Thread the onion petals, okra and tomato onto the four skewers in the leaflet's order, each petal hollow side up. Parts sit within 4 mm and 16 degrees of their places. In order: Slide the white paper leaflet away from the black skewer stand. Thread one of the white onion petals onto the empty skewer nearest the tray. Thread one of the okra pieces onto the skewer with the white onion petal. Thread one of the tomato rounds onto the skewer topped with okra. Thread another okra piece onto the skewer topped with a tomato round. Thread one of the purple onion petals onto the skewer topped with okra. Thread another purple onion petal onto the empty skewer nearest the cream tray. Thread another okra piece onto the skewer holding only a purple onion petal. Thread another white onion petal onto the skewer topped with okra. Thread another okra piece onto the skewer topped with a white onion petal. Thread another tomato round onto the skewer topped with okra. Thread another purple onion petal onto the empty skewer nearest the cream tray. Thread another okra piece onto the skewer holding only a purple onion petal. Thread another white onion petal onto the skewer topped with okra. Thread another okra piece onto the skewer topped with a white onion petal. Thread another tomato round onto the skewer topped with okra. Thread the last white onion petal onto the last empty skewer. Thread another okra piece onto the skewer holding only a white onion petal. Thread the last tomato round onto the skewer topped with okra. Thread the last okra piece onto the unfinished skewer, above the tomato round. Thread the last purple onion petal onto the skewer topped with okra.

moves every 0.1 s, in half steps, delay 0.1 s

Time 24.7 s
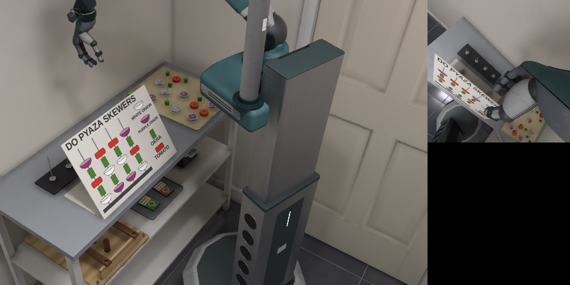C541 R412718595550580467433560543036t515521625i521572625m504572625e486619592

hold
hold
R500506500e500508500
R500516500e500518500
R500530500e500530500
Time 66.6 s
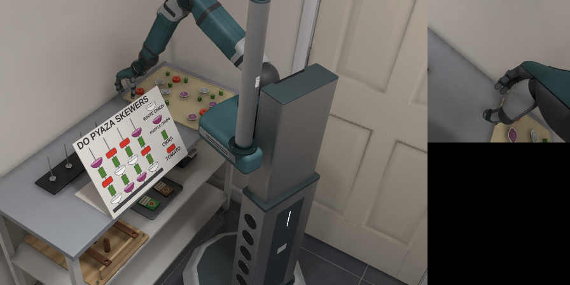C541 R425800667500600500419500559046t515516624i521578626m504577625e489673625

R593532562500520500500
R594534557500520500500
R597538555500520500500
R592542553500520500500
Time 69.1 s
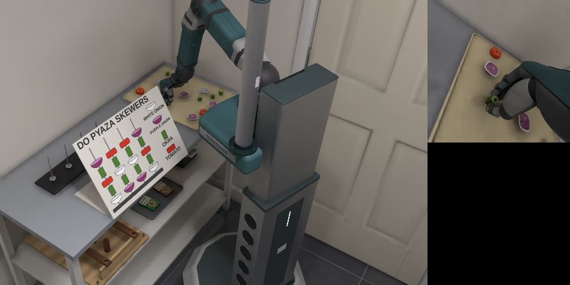C541 R462827693500600500441500581016t515529624i521558626m504560625e499691648

Rt500499500i500499499m500495500
R501498499m500495500
R500486500m500495500
R500468500t500506499i500496499m500500499
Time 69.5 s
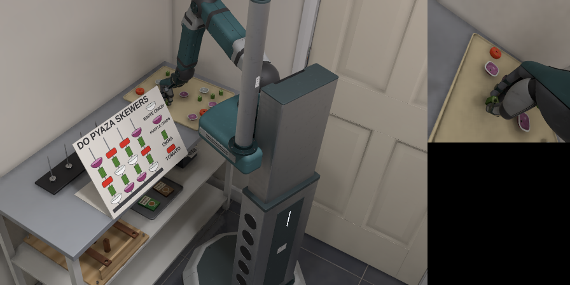C541 R462827693500600500441500581013t515528625i521557626m504554625e499691648

R496444496500498500500t500509498i500495499m501500499
R487426491500496500500
R470426480500492500500t501508498i499495498m500499499
R451436471500488500500i499494498m500498499
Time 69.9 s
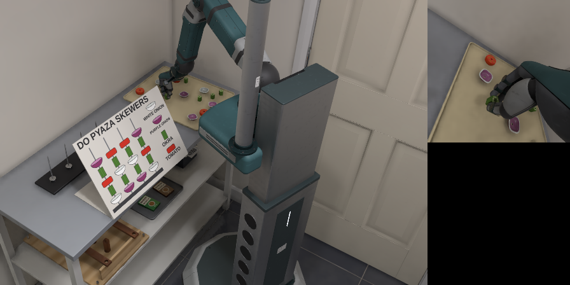C541 R460816692500600500440500580010t514530624i521556626m504554625e501682644

R433452457500484500500
R422462446500480500500
R418468432500478500500
R419470425500478500500t502508498i500493497
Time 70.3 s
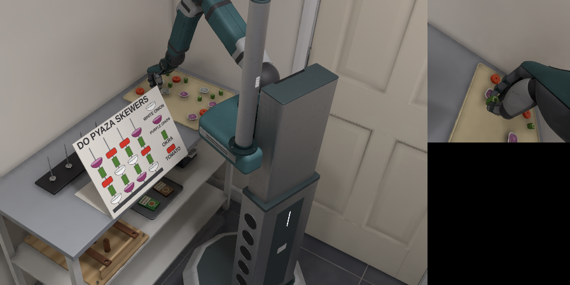C541 R448805684500600501432500573010t514530624i521556626m504554625e497674636

R425472419499478501500m500497499
R429470415499478501500t502509498i499493497
R433470410500478500500
R434470409500478500500m500498499
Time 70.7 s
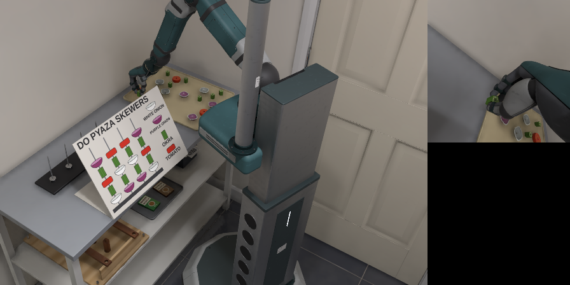C541 R433799668500600501421500561009t515530624i521555625m504554625e492670626

R436474408497478500500t502510498
R433474408497480500500
R434474406499478501500
R434476406500478500500
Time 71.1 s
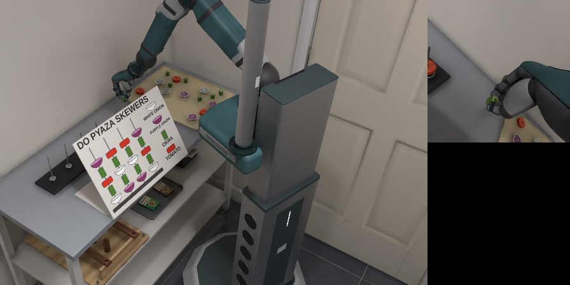C541 R419793650500600500412500548009t515531625i521556625m504554625e488667615

R436482405500478500500
R437488406499480501500
R443498414499482501500
R452506428500486500500
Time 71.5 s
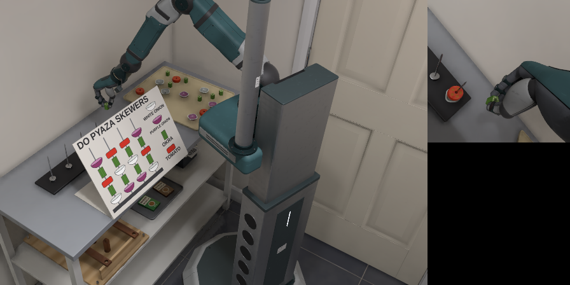C541 R406789631500600500406500534009t515531625i521556625m504554625e484667606

R469514452500490500500
R482514472500494500500
R492510488
hold
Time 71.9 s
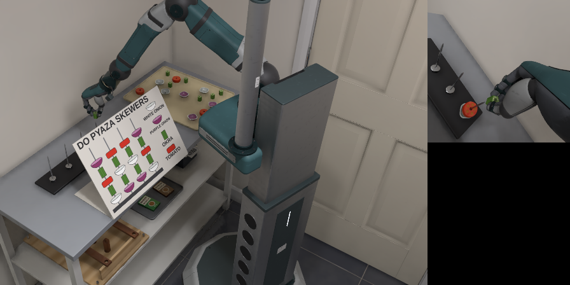C541 R399792620500600500403500526009t515531625i521556625m504554625e480670602

hold
hold
R500506497
R500512497
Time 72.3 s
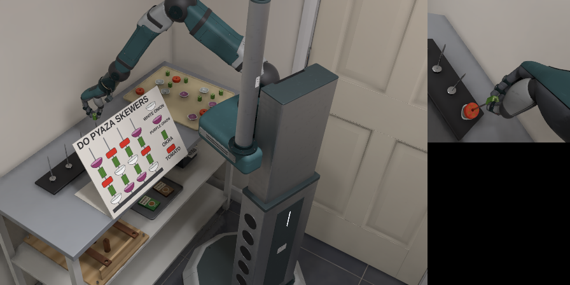C541 R398792620500600500403500526009t515531625i521556625m504554625e480670601

R500516497
R500518500
R500522500499500499500
R499528501498500496500
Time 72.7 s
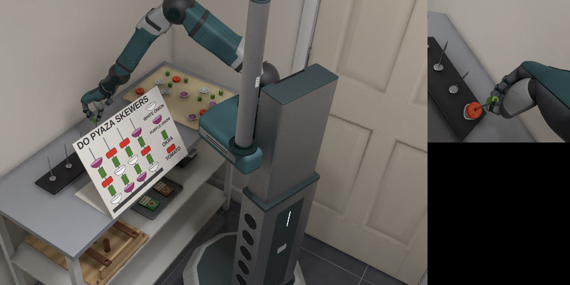C541 R398796619500600500403500526009t515531625i521556625m504554625e478672602

R497534500497500489500
R496538502495500482500
R496540502495500482500
R496540502497500486500
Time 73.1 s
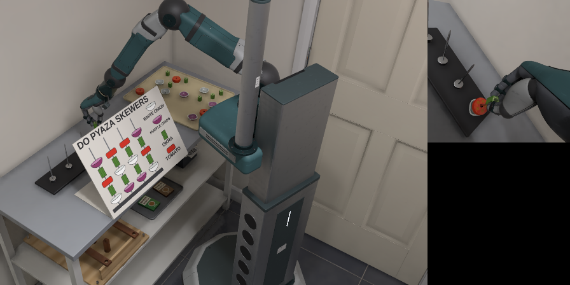C541 R398803619510599497404510526009t515530625i521555625m504554625e475678603

R497536500497500492500
R500530500
R500522500500500500500
R500514500
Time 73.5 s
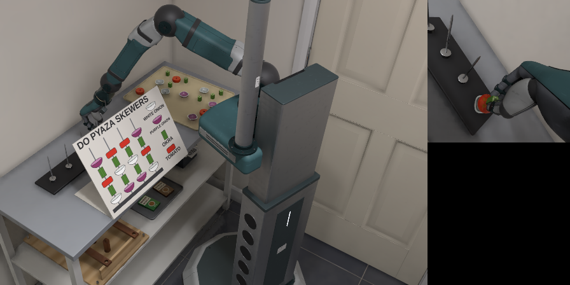C541 R398810619515599496405516526009t515530625i521555625m504554625e472684603

Rm500499500
R500502500
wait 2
Rt501505499i500496499
R500498500t500499500i500499500m500500499
Rt500498500i500502500m500502500
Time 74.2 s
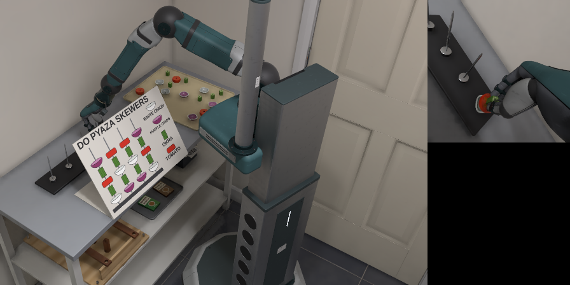C541 R398811619515599496405516526009t515530625i521556625m504554625e471685604

R500494500t500496500i500504500m500505500
R500482500t500491500i500514500m500514501
R500468500501500501500t500480499i500525499m500524500
R503458503503500508500t500481499i500524499
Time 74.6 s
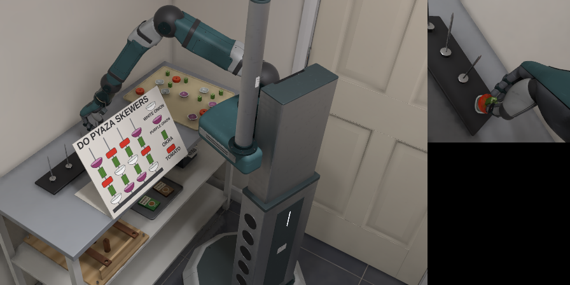C541 R398810619515599496405516526019t515526625i521561626m504559625e472684603

R506454503505500515500t500488500i500517500m500517500
R506452503505502518500t500496500i500507500m500510500
R507450507505502518500
R513448521505504513500
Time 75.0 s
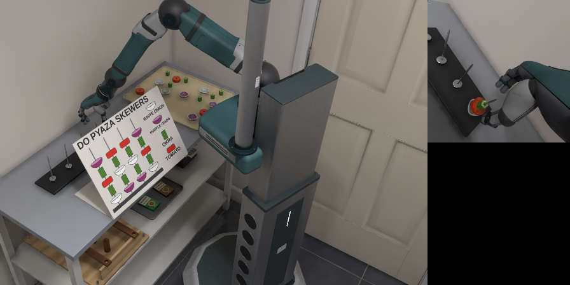C541 R398801620506600499404506526061t515508625i521585625m504583625e476676603

R524450539502508504500
R536466561500514500500
R544486579500518500500
R550508590500520500500
